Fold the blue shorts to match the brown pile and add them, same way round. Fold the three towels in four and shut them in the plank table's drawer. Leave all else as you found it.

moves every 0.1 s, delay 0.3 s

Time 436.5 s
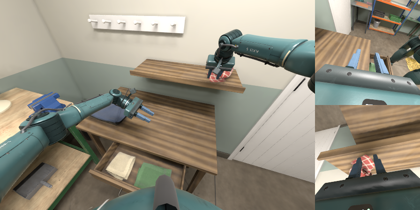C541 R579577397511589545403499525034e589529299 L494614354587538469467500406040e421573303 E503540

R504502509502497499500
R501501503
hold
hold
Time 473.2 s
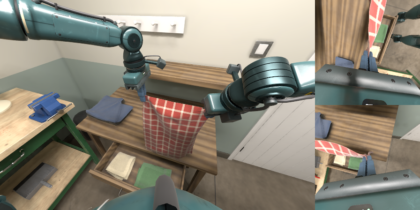C541 R546576320496587549600500509002e619517271 L487576342512599502468506406002e422504298 E503540

R501506504 L501506503
R502505504 L501505504502500499500
R503505505501499500500 L502504506502500499500
R503504508 L503504508503500499500
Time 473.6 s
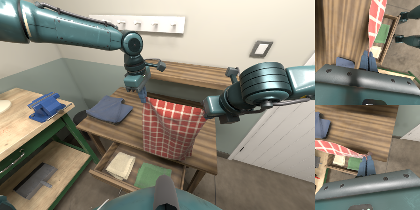C541 R546578321496587549600500509002e619518272 L488579343512599504468508406002e422505298 E503540

R504504511501499500500 L505504512504501499500
R504504513501499500500 L505503514504501499500e507501503
R505504515502499500500 L506503516504500499500
R506503516 L506503517504500499500
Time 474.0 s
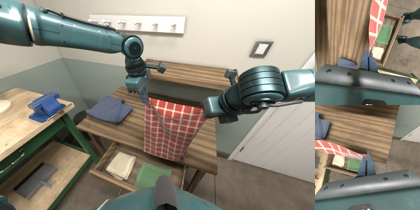C541 R547580324495586550600500510002e619520272 L489580347514599508468513406002e423506299 E503540

R506504517501499500500 L506505517504500498500
R506505517501499500500 L506505517504500498500
R505507516502498500500 L506506516505500498500
R506508515 L506507516505500498500
